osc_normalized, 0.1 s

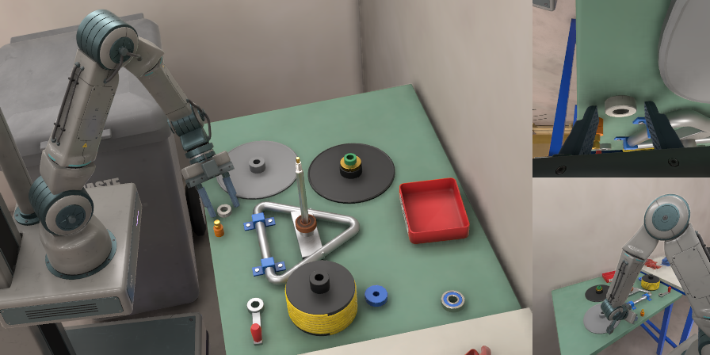R 391 88 17, 28 -61 -74, 91 42 0, 50. Camera 591 -1305 1379, -5 73 -68, 99 -5 -12

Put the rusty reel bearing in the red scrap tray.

[0.005, -0.004, 0.056, 0.000, 0.000, 0.000, 0.08]
